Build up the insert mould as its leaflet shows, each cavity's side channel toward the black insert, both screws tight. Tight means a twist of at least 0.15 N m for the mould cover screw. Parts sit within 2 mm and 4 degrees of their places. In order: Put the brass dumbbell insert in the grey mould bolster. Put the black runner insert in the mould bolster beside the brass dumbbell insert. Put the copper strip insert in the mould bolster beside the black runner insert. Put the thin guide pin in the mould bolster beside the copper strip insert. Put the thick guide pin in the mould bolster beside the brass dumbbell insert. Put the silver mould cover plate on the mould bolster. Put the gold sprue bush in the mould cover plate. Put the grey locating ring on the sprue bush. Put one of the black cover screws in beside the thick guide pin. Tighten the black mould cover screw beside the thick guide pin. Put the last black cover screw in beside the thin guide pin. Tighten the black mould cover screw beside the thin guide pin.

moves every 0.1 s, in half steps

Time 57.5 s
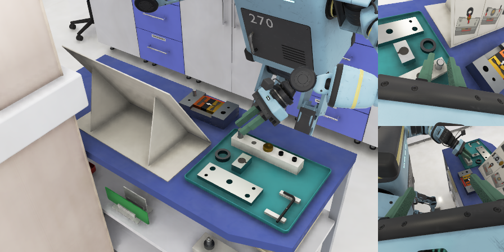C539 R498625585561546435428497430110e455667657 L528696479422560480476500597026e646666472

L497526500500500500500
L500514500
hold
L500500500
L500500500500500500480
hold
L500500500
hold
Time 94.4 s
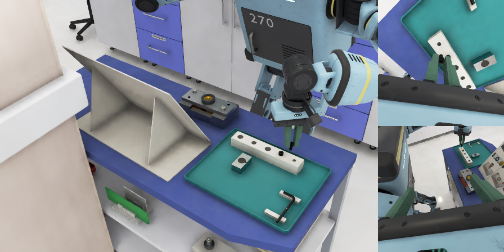C539 R499625585561546435429497430110e455667657 L560690459501600500400501491012e634651466

L440470591502486501500e437480493
L436486598502484501500e433476495
L436494598500484500500e423486500
L435500600500484500500e417482505
L435500600502484501500e413478509
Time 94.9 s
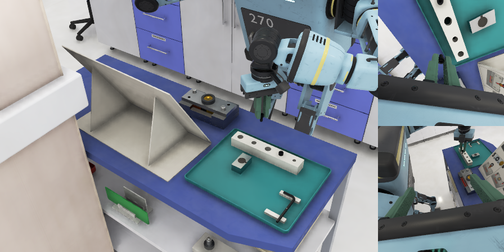C539 R499625585561546436429497430110e455667657 L543686485502600499403501477012e614646466

L433500598502484501500e410488515
L436506598502484501500
L437510594500486500500
L446518583500488500500
L463528558502492501500
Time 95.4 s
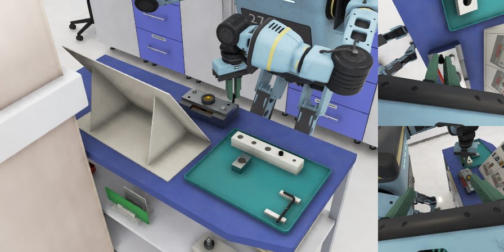C539 R499625585561546435428497430110e455667657 L526688510502600499407501464012e590646472

L480532533502496501500
L492522512
hold
hold
hold
L501500498
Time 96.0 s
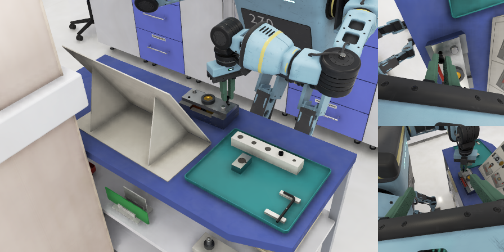C539 R499625585561546435428497430110e455667657 L523693514501600500408501462012e587648474

L505502497499502502500
L505506497
L503510497
L501512498
L500512500
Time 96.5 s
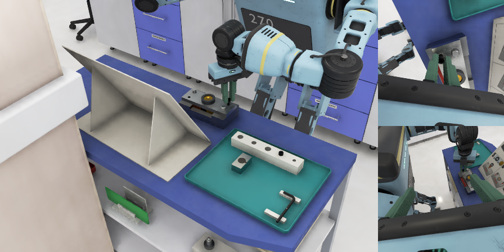C539 R499625585561546435428497430110e455667657 L524695513501600499407500463012e588649473

L500510500
L500510500
L500512500
L500508500
L500500500
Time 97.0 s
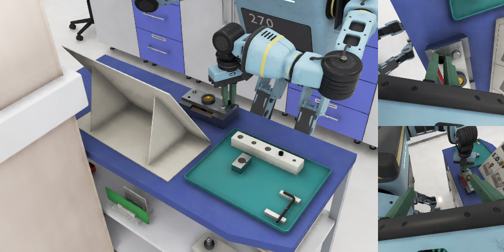C539 R499625585561546435428497430110e455667657 L524697514501600499407500463012e588650474

hold
hold
hold
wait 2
L500500500500508500500
L500500500500550500500
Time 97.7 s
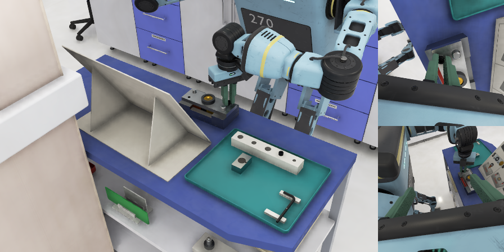C539 R499625585561546435428497430110e455667657 L524697514501600499406500465012e588650474

L500500500500594500500
L500500500500614500500
L500500500500620500500
L501500498500620500500
L501500498498620499500
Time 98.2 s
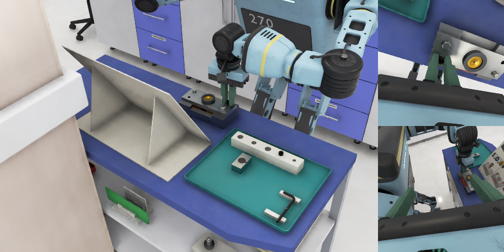C539 R499625585561546435428497430110e455667657 L523697514500600500420500560012e588649473

L501500498498620499500
L501500498500620500500
L501500498500620500500
L503500497497620500500
L503500497497620500500
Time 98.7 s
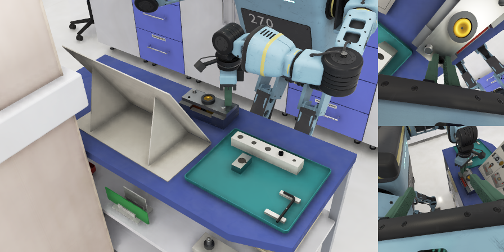C539 R499625585561546435428497430110e455667657 L523697514500600500519500598012e588647473

L503500497498620499500
L503500497498620499500
L503500497498620499500e501486498
L501500496498616499500
L501500496497614500500
